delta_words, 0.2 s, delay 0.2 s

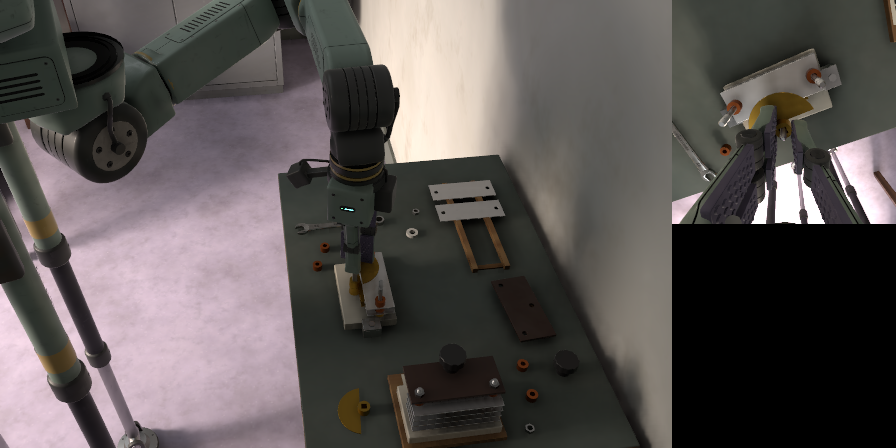R 20 661 639, 0 100 0, -26 0 -96, 12. Base. Camera 1528, -1 69 73, 100 1 0

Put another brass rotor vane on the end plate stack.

R down 11 close 3 B500500500
